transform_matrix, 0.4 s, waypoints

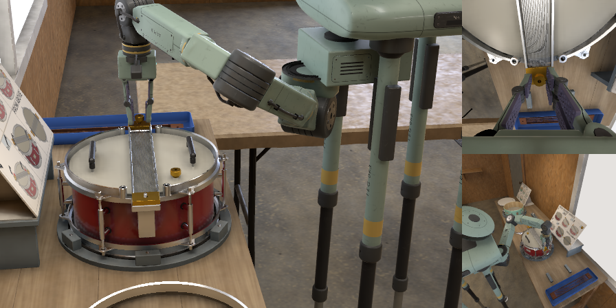R 610 -86 1008, 0 0 -100, 98 -17 0, 27. Base. Camera 826 1581 1658, -23 -88 -41, -97 25 1
matrix: 0.175 0.985 0.000 0.610 0.985 -0.175 0.000 -0.086 0.000 0.000 -1.000 1.008; gripper: 0.027
base: 0.000 0.000 0.000

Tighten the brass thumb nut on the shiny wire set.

matrix: -0.120 0.993 0.000 0.611 0.993 0.120 -0.001 -0.086 -0.001 0.000 -1.000 1.008; gripper: 0.013
